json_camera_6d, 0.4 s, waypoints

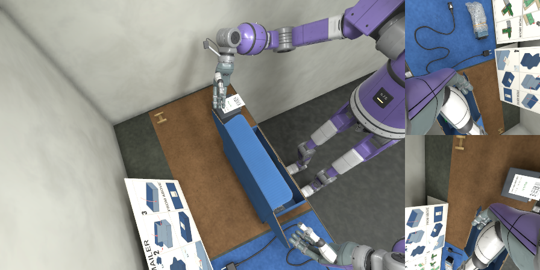R 62 -132 845, -3 96 -30, -11 29 95, 88, tips 15 -4 125, 21 98 126, 4 98 125, -12 98 122. L 263 272 618, -73 -46 51, -9 -68 -73, 88, tips 15 5 125, 21 -98 125, 4 -98 125, -12 -99 122. Base. Camera 1020, -10 -45 -89
{"right": {"position": [0.062, -0.132, 0.845], "rotation": [-0.994, -0.055, -0.094, -0.107, 0.291, 0.951], "gripper": 0.088, "thumb": [0.015, -0.004, 0.125], "index": [0.021, 0.098, 0.126], "middle": [0.004, 0.098, 0.125], "ring": [-0.012, 0.098, 0.122]}, "left": {"position": [0.263, 0.272, 0.618], "rotation": [-0.679, 0.578, -0.452, -0.088, -0.677, -0.731], "gripper": 0.088, "thumb": [0.015, 0.005, 0.125], "index": [0.021, -0.098, 0.125], "middle": [0.004, -0.098, 0.125], "ring": [-0.012, -0.099, 0.122]}, "base": [0.000, 0.000, 0.000]}

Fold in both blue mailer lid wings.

{"right": {"position": [-0.006, -0.125, 0.884], "rotation": [-0.980, -0.197, -0.012, -0.071, 0.298, 0.952], "gripper": 0.088, "thumb": [0.015, -0.004, 0.125], "index": [0.021, 0.099, 0.126], "middle": [0.004, 0.098, 0.125], "ring": [-0.012, 0.099, 0.122]}, "left": {"position": [0.225, 0.341, 0.621], "rotation": [-0.550, 0.664, -0.506, -0.108, -0.657, -0.746], "gripper": 0.089, "thumb": [0.015, 0.005, 0.125], "index": [0.021, -0.099, 0.125], "middle": [0.004, -0.099, 0.125], "ring": [-0.012, -0.099, 0.122]}, "base": [0.000, 0.000, 0.000]}
